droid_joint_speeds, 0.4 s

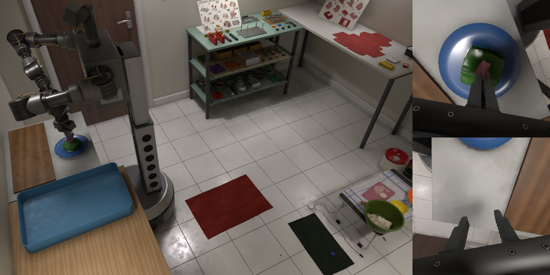R joints 92 27 -117 132 -68 -15 74, 363 -198 136, 0 0 -100, 89 46 0, 47. L joints 84 -4 -117 118 -68 -18 79, 314 28 83, 0 0 -100, -75 66 0, 3. Torso joints 845. Base. Camera 184 1646 1376, -31 -67 -67, -91 42 1

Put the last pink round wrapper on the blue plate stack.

[0.00, 0.00, 0.00, 0.01, 0.00, 0.00, 0.00, 0.57, -0.12, -0.01, -0.13, -0.17, 0.12, -0.09, -0.15, 0.83, -0.001, 0.000, 0.000, 0.000]
